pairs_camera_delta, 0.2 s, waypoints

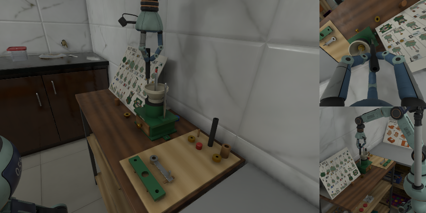R -42 -182 609, -5 88 48, 44 -41 80, 10, tips 0 -12 145, 14 9 146, -9 4 145. Base. Camera 394, 4 -89 -45

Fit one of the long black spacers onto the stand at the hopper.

position x=-1 y=+40 z=+21 rotation rx=-0.2 ry=-0.1 rz=+0.2 grip=-10 thumb thumb_x=+1 thumb_y=+12 thumb_z=-6 index index_x=-20 index_y=-12 index_z=-13 middle middle_x=+15 middle_y=-3 middle_z=-7 | base forward=+0 left=+0 turn_left=+0.0
